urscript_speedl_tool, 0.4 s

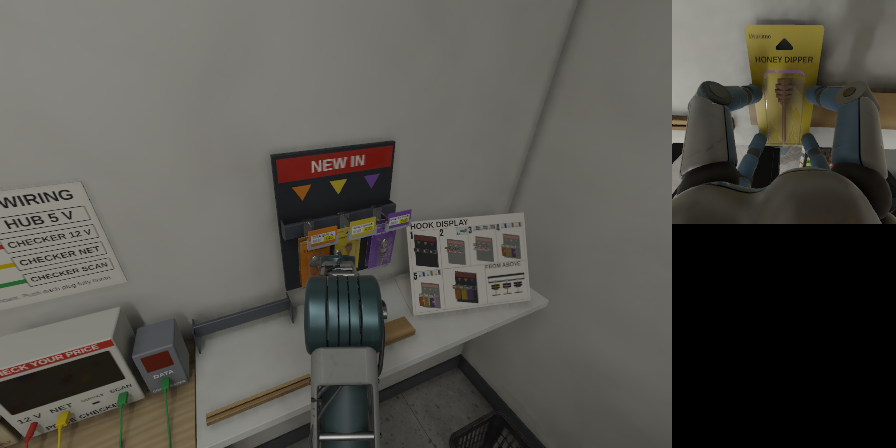R 1 689 515, 0 100 0, 94 0 -34, 82, tips 0 -50 158, 50 0 157, 0 51 157, -51 0 158. Base. Camera 728, 0 50 87, 100 0 0

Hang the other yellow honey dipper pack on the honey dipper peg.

speedl(in_tool([-0.001, -0.001, -0.001, 0.00, 0.00, 0.00]), a=5)
rq_move(140)
set_thumb([0.000, 0.013, 0.000])
set_index([-0.011, 0.000, 0.002])
set_middle([0.000, -0.013, 0.002])
set_ring([0.012, 0.000, 0.000])
set_base([0.000, 0.000, 0.000])
